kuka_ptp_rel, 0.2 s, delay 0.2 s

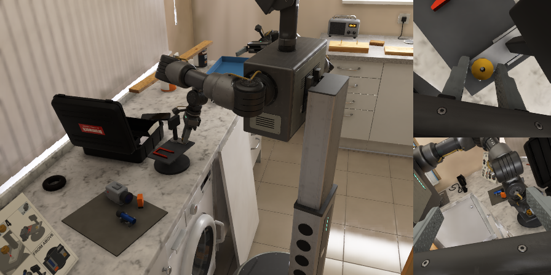R joints -3 58 35 135 -53 46 -89, 337 -277 1356, 14 99 -7, 97 -15 -17, 110. L joints 94 -8 -120 92 -75 -9 53, 502 44 1029, 25 24 -94, 68 -74 0, 35. Torso joints 924. Base. Camera -428 1258 1927, 48 -72 -51, -85 -53 -5

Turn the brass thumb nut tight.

R: PTP_REL {A1 0.40, A2 0.14, A3 -0.76, A4 -0.13, A5 0.12, A6 -0.32, A7 -0.11}
L: PTP_REL {A1 2.14, A2 4.04, A3 -3.20, A4 7.69, A5 9.38, A6 -6.98, A7 -21.42}
L: GRIP(22.7)
